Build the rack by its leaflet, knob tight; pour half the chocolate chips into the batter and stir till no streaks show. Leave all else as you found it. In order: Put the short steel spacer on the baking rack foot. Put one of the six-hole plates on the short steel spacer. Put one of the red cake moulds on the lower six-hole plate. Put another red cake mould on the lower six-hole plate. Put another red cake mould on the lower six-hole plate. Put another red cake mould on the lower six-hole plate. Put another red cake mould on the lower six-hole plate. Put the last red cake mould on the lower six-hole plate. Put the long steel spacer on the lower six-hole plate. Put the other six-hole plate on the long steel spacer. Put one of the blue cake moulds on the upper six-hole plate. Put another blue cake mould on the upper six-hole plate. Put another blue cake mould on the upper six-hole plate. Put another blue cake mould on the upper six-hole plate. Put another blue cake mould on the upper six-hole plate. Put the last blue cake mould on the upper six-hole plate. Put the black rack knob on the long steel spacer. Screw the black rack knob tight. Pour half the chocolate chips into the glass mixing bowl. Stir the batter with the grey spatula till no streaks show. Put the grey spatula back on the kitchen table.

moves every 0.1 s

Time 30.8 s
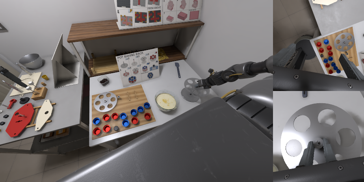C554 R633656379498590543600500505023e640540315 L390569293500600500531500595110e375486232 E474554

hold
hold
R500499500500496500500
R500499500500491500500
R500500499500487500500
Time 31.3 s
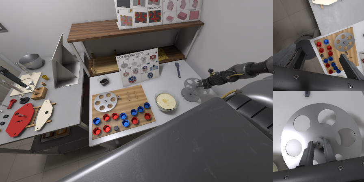C554 R633656379495590543599500511023e640540315 L390569293500600500531500595110e375486232 E474554

R500500499500485499500
R500503499500487499500
R500506499500492500500
R500511499500497500500
R500514499
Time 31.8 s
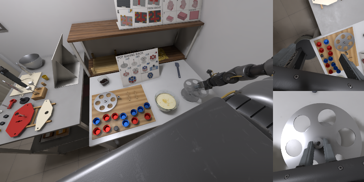C554 R633660379489590542596500526023e641543315 L390569293500600500531500595110e375486232 E474554

R500515500
R500513500
R500508500
hold
hold
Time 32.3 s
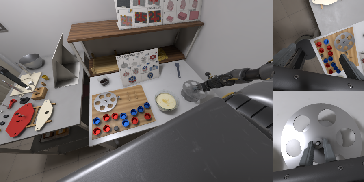C554 R633664379489590542596500526023e642550313 L390569293500600500531500595110e375486232 E474554

R500499501
hold
R500502501
R500508501
R500513501
R500515501
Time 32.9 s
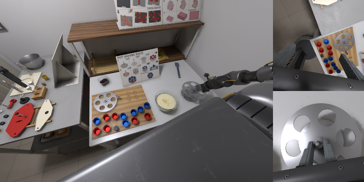C554 R633668379489590542596500526023e642553313 L390569293500600500531500595110e375486232 E474554

R500515501
R500515501
R500515501
R500515501
R500515501
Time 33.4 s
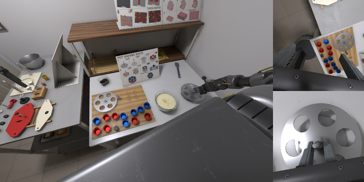C554 R633676379489590542596500526023e642562311 L390569293500600500531500595110e375486232 E474554

R500513501
R500509501
hold
hold
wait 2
R500501501500500500540
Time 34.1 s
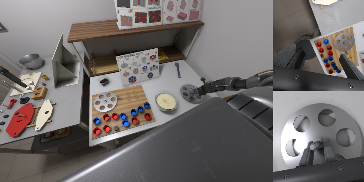C554 R633679379489590542596500526023e642567310 L390569293500600500531500595110e375486233 E474554

hold
hold
hold
hold
hold
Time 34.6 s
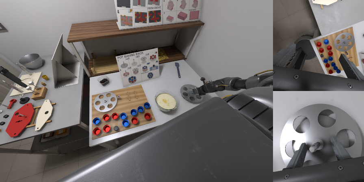C554 R633679379489590542596500526063e641567310 L390569293500600500531500595110e375486232 E474554

hold
hold
R500494500
R500484500
R500468500
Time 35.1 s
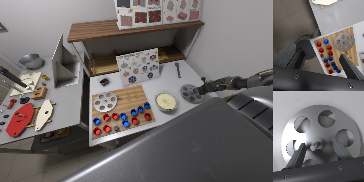C554 R633677379489590542597500526063e642565310 L390569293500600500531500595110e375486232 E474554

R500454500
R495445498501498501500
R486445493502496502500
R474452487504493503500
R462462482506489504500
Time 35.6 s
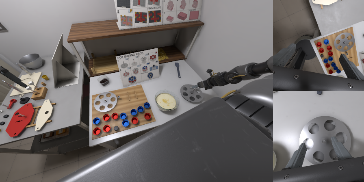C554 R628653377486589544595500531063e639536316 L391569293500600500531500595110e376486232 E474554

R453470478507487505500
R450474476508486505500
R449475476508485505500
R448476476508485505500
R447478475508485506500
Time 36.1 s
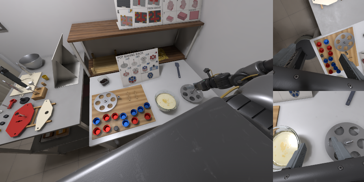C554 R605640366469581549586502552063e637523315 L390569293500600500531500595110e375486232 E474554

R446481474508485506500
R447486474509484506500
R445492473509484506500
R446499472506484503500
R447507471501485498500
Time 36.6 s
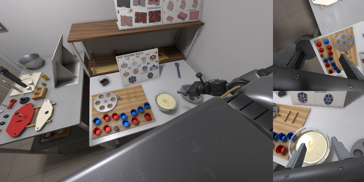C554 R579634352450571549569500572063e639527313 L390569293500600500531500595110e375486232 E474554

R449514472497485493500
R449521471495485491500
R453526472494486490500
R456530473494487490500
R459532475495488490500
